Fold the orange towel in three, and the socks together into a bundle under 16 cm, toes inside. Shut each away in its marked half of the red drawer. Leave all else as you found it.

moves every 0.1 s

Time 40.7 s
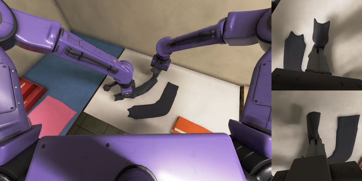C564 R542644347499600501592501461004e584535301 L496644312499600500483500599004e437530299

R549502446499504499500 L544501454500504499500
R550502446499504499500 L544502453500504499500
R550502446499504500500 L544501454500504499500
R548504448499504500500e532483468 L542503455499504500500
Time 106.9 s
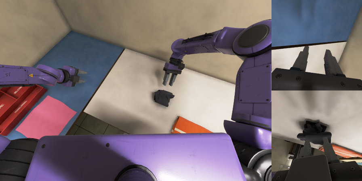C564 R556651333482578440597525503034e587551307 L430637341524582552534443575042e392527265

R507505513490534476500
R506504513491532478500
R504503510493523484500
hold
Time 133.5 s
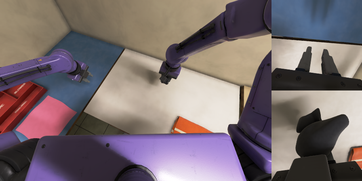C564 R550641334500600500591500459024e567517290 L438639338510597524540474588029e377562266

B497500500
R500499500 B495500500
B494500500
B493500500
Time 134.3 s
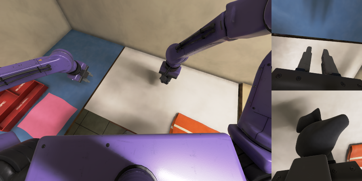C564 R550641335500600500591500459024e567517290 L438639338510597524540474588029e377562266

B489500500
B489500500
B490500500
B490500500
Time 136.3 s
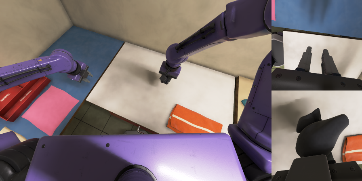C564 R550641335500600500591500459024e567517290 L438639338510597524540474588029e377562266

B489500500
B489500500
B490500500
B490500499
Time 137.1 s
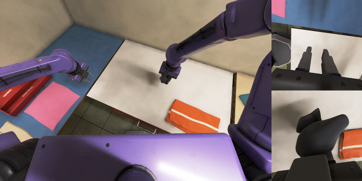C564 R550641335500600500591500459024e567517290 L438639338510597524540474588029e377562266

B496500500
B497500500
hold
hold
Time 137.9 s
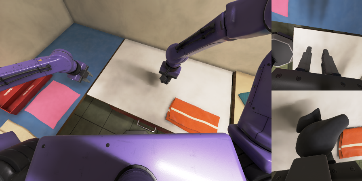C564 R550641335500600500591500459024e567517290 L438639338510597524540474588029e377562266

B492500500
B491500500
B491500500
B490500500
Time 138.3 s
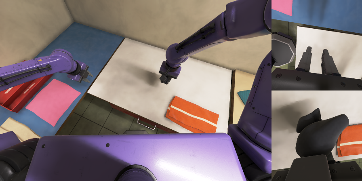C564 R550641335500600500591500459024e567517290 L438639338510597524540474588029e377562266

B489500500
B489500500
B489500500
B490500500
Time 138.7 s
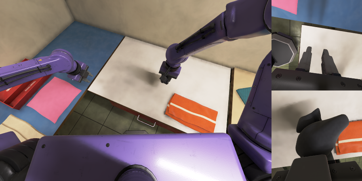C564 R550641335500600500591500459024e567517291 L438639338510597524540474588029e377562266

B490500500
B491500500
B492500500
B493500499
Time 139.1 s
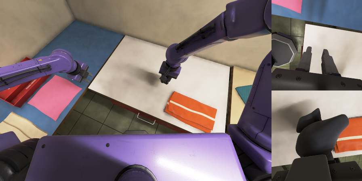C564 R550641335500600500591500459024e567517290 L438639338510597524540474588029e377562266

B494500499
B496500500
hold
hold
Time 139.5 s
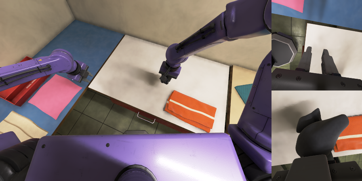C564 R550641335500600500591500459024e567517290 L438639338510597524540474588029e377562266

B499500500
B497500500
B495500500
B494500500
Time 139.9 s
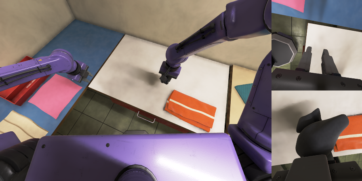C564 R550641335500600500591500459024e567517290 L438639338510597524540474588029e377562266

B493500500
B492500500
B491500500
B490500499
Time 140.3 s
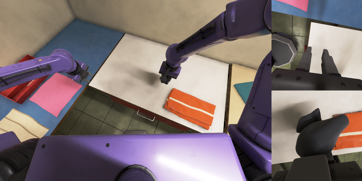C564 R550641334500600500591500459024e567517290 L438639338510597524540474588029e377562266

B490500499
B489500500
B489500500
B489500500
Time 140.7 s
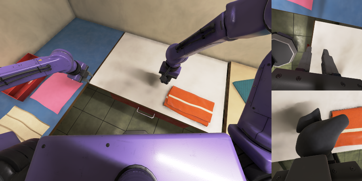C564 R550641335500600500591500459024e567517290 L438639338510597524540474588029e377562266

B490500500
B491500500
B492500500
B493500500
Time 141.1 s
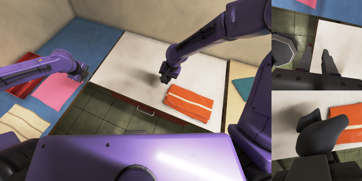C564 R550641335500600500591500459024e567517290 L438639338510597524540474588029e377562266

B494500500
B495500500
B496500500
hold
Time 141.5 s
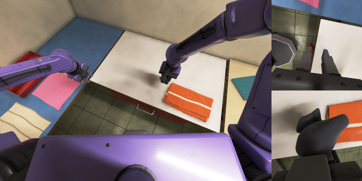C564 R550641335500600500591500459024e567517290 L438639338510597524540474588029e377562266

B495500500
B484500500
B469500499
B456500499
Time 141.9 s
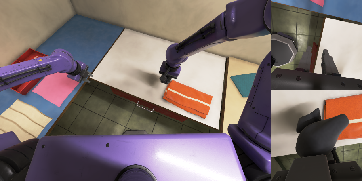C564 R550642334500600499591500459024e567517290 L438639337510597523540475588029e378562266

B446500499
B439500499
B437500499
B440500499
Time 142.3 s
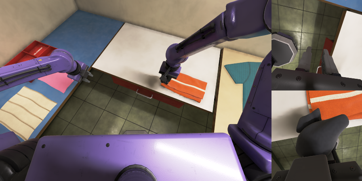C564 R550641335500600500591500459024e567517293 L438639338510597524540474588029e377562269

B447500500
B457500500
B471500500
B486500499
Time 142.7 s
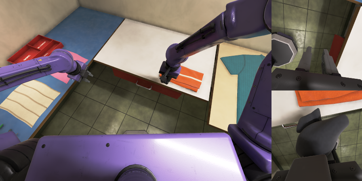C563 R550641335500600501591501459024e567517292 L438638339510596524540473588029e377562268

hold
hold
hold
hold
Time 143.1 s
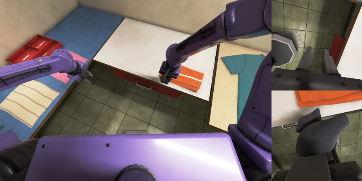C564 R550641334500600500591500459024e567517289 L438639338510597524540474588029e377562265

hold
hold
hold
L514506501502500499500
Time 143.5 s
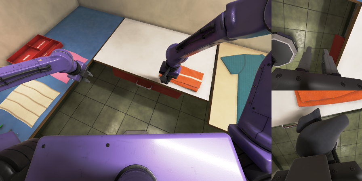C564 R550641334500600500591500459024e567517290 L438639338510597524540474588029e377562266

L530511500504500498500
L548517498506500497500
L560521499507500497500
L566524498507500497500e529502547
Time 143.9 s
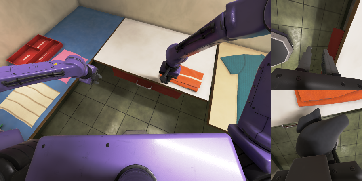C564 R550641335500600500591500459024e567517290 L452644338513595530539468586029e382561274

L569525499508500496500e534507549
L569525498508500496500e538513548
L569525498509500495500e541515546
L569524498509500495500e544521543
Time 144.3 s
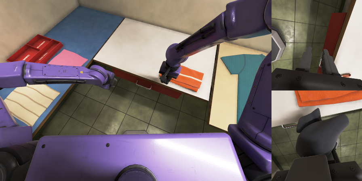C564 R550641335500600500591500459024e567517290 L474653338516591538537459583029e394564290

L570524498509500495500e549525541
Re501501500 L570524498508500495500e552530536
L569525499509500496500e555534531
L568527501509500495500
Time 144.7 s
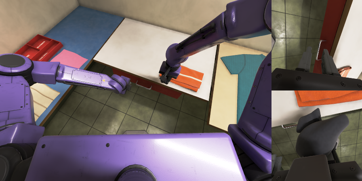C564 R550641335500600500591500459024e567517290 L497661338520587546535450579029e410572302

L565531505509500495500
L556538512507500496500
L546545520e550539506
L533550527e543537501
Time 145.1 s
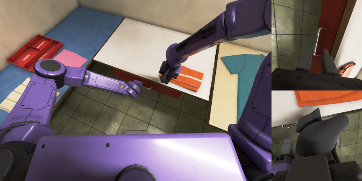C564 R550641335500600500591500459024e567517290 L515674342523583552533443576029e428584308

L523551530e538534497
L514544528e531527496
L510535523e525522495
L507528519
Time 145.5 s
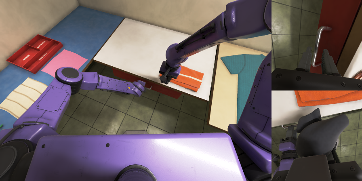C564 R550641335500600500591500459024e567517290 L520688350523582552533443575029e440594307

L506525516
L504517511
hold
hold
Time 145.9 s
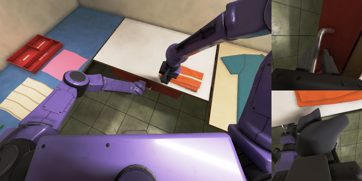C564 R550641335500600500591500459024e567517290 L522693354523582552533443575029e445598305

hold
L500500500
hold
L498500495
L493500484498500501500
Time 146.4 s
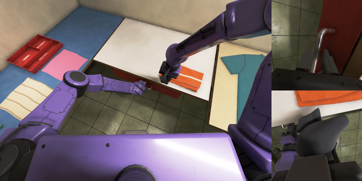C564 R550641335500600500591500459024e567517290 L521694353523582552533443575029e444598305

L487501470495500502500
L481501459492500504500e479494501
L477502447488500505500e477493501
L473502439485500507500e477492501
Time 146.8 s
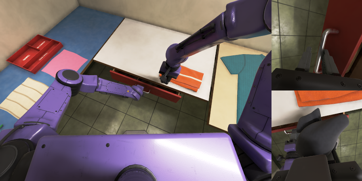C564 R550641335500600500591500459024e567517290 L516693340520587545535451580030e438596306

L471503433483500508500e478490501
L469503430482500508500e480491500
L469504429481500508500e483491500
L469503429481500509500e484493499
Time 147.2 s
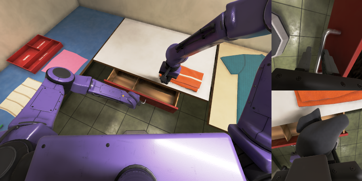C564 R550641335500600500591500459024e567517290 L506694319513595527538470587030e431593306

L470503432482500508500e486497498
L472502437484500507500
L475501444487500506500
L478500451490501505500
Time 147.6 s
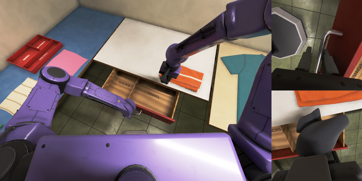C564 R550641335500600500591500459024e567517290 L497694299505599511539487591029e427592305

L484491463492501504500e492495499
L491477478e491487501
L494464493496500502500e489477503
L492456502e485469503
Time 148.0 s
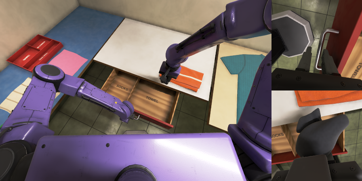C564 R550642335500600500591500459024e567517290 L494686292503600506540494591029e424588306

L482455510498500501500e475463499
L469455516498500501500e461461491
L456457521497500501500e450459482
Re500499499 L449460523497500502500e446463474
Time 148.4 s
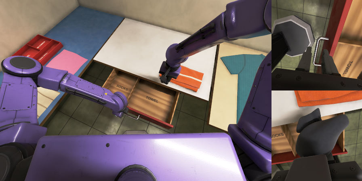C564 R550641335500600500591500459024e567517290 L483672297502600503540496591029e413576304

L445463525497499502500e445467466
L444465526497498502500
L442468527498494501500
L441470528498489501500
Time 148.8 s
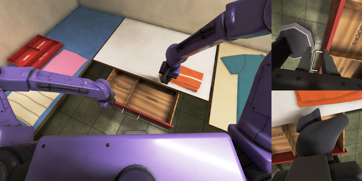C564 R550642335500600500591500459024e567517290 L465661305501600500537499593029e395566292

L439473529499484501500e458489450
L439475530500482501500e462495449
L438477530500481501500
L438478530500481500500
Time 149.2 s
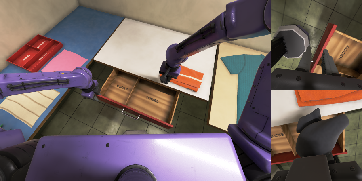C564 R550641335500600500591500459024e567517290 L446652315500600500518500598029e382563275

L438479531500481500500
L438479531500482501500
L441480529500483501500
L448482525500485501500
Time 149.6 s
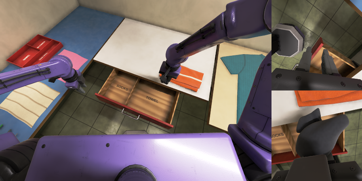C564 R550641335500600500591500459024e567517290 L426645324501600500498500600029e377563264

L461487519500488500500
L477492511
hold
L498499502500499501500
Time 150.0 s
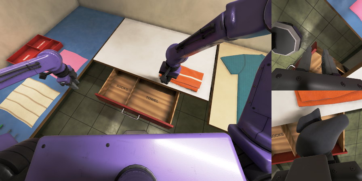C564 R550641335500600500591500459024e567517290 L419643328501600500490500600029e375564260

hold
L500500500
R498500500
R486501502
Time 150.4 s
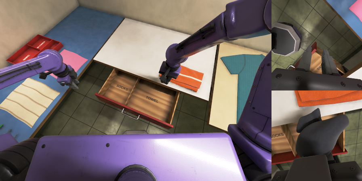C564 R549641335500600500591500459024e567517290 L419643328500600500490500599029e375563260

R471503504501500501500
R453505507501500502500
R441507509501500503500
R433508510501499503500
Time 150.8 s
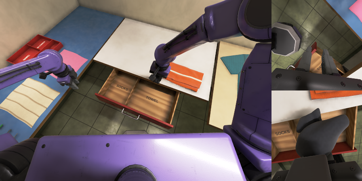C564 R535643337498600501591502459024e559520292 L419643328500600500490500599029e375563260

R431508510501499503500
R431508510502499503500
R431508509502500503500e469523508
R430507509502500503500e477526511
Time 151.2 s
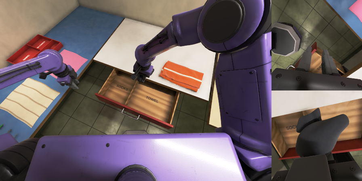C564 R512646340496600502591505459024e547526294 L419643328500600500490500599029e375563261

R431508510501500503500e484530515
R431509511501499504500e486535517
R433511511502500504500e486540517
R436520510502500504500e486548517
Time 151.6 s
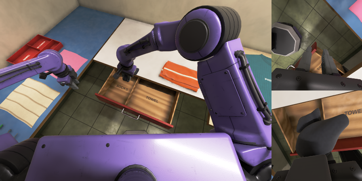C564 R490649344493600503591508460024e541537299 L419643328500600500490500599029e375563260

R443530509502500503500e486557517
R457545507e489565516
R472556505e493570514
R486565503e499571510
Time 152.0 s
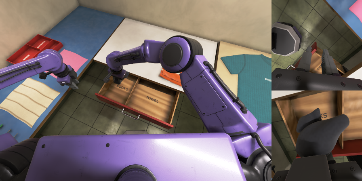C564 R476663346491600503591509460024e537557305 L419643328500600500490500599029e376563260

R494567500e503571505
R498564495e502565500
R497558490e500556494
R495551485e498548491
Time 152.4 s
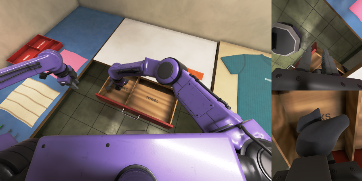C564 R474684344491600503591510460024e537579305 L419643328500600500490500599029e375563260

R493546482e497544488
R493541481e496540486
R494536482e494533486
R496525488
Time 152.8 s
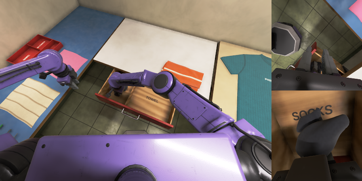C564 R471697338491599504591510460024e536593301 L419643328500600500490500599029e375563260

hold
R499504498
hold
hold
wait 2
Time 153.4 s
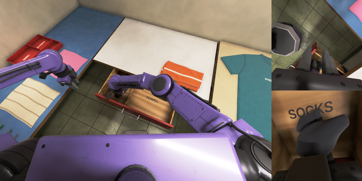C564 R471699337491599504591510460024e535596299 L419643328500600500490500599029e375563260

R500499500500500500540
R500497500
R500496500
R501493500
